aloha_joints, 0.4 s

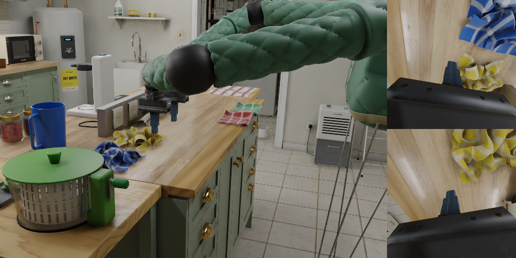R joints 95 28 -118 92 93 -64 -27, 817 -81 998, 0 0 -100, 100 -1 0, 0. L joints 76 34 -91 93 77 -82 -30, 819 103 998, 0 0 -100, 100 -1 0, 0. Torso joints 855. Base. Camera 259 1327 1400, 31 -91 -28, -95 -32 2
[1.330, 0.587, -1.586, 1.618, 1.350, -1.427, -0.528, 0.00, 1.662, 0.482, -2.065, 1.611, 1.631, -1.111, -0.468, 0.00, 0.855, 0.000, 0.000, 0.000]

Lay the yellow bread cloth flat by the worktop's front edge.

[1.308, 0.532, -1.600, 1.479, 1.347, -1.384, -0.605, 0.00, 1.599, 0.433, -2.052, 1.476, 1.639, -1.100, -0.543, 0.00, 0.857, 0.000, 0.000, 0.000]
